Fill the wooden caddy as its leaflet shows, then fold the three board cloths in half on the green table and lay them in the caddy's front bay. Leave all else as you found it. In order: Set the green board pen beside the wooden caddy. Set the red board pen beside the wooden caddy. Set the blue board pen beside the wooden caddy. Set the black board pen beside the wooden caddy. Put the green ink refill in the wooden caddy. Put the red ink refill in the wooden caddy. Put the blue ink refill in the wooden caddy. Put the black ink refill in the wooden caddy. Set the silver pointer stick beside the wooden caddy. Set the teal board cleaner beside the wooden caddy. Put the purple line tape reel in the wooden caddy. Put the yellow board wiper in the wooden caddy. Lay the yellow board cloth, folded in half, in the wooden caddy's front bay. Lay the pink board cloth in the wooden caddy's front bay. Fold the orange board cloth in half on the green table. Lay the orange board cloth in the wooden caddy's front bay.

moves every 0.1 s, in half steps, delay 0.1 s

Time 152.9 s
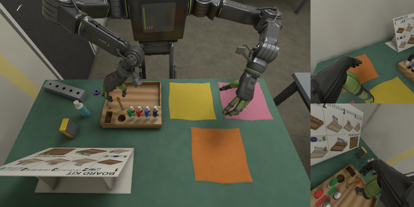C559 R453641349496600499405496469044t515517624i524576625m507576625r490540566l479539560e416566390 L569640339454589504509500600096t515512623i521394624m504394625r487393622l472396602e629607428

R469448502500496500500
R444468502500490500500e451486536
R422486502500484500500e433498545
R408498505500482500500e421512551
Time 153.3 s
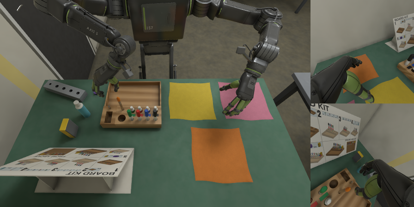C559 R442634349496600499407496462044t515517624i524576625m507576625r490540566l479539560e406563398 L569640339454589504509500600096t515512623i521394624m504394625r487393622l472396602e629607428

R400506504500482500500e418520559
R400506504500480500500e414540561
R402506503500480500500e414558564
R402506503500482500500e422568567
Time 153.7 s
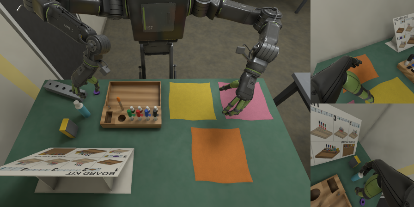C559 R420635349497600499414497449044t515517624i524576625m507576625r490540566l479539560e387572412 L569639339454589504509500600096t515512623i521394624m504394625r487393622l472396602e629607428

R410510504500482500500e436568565
R422518505500482500500e450562558
R443530503500486500500
R463544503
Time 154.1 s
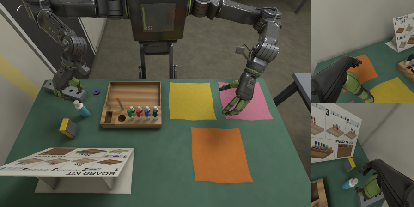C559 R403640349497600499421497439044t515517624i524576625m507576625r490540566l479539560e375585424 L569639339454589504509500600096t515512623i521394624m504394625r487393622l472396602e629607428

R482550501e492532504
R494554501
R500552503
R500546503
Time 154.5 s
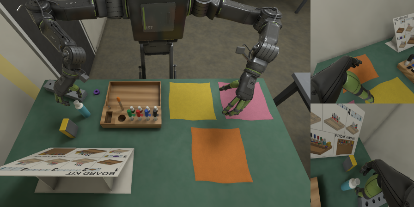C559 R400650349497600499421497438044t515517624i524576625m507576625r490540566l479539560e374590425 L569640339454589504509500600096t515512623i521394624m504394625r487393622l472396602e629607428

R500534503
R500522503
R500510503
hold
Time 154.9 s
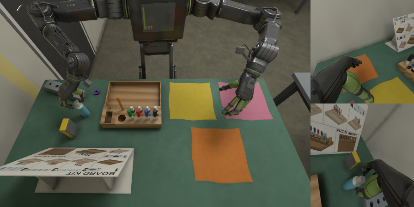C559 R400657349497600499421497438044t515517624i524576625m507576625r490540566l479539560e374592423 L569640339454589504509500600096t515512623i521394624m504394625r487393622l472396602e629607428

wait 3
R502498501
R504496501
hold
R500498503
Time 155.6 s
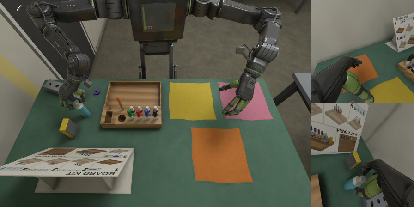C559 R401657349497600499421497438044t515517624i524576625m507576625r490540566l479539560e374592423 L569640339454589504509500600096t515512623i521394624m504394625r487393622l472396602e629607428

hold
Rt500502500i500499500m500498500
Rt500506500i500495500m500495500
Rm500495500
Rt500505500i500495500m500495500
Rt500504500i500495500m500495500
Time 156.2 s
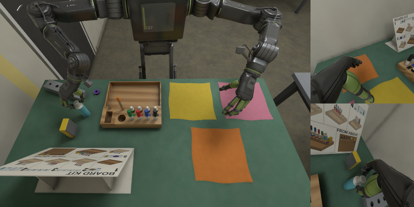C559 R401657349497600499421497438033t515523624i524571625m506571625r490540566l479539560e374592423 L569640339454589504509500600096t515512623i521394624m504394625r487393622l472396602e629607428

Rt500504500m500495500
Rt500504500i500495500m500494500
Rt500504500i500495500m500494500
Rt500505500i500495500m500494500
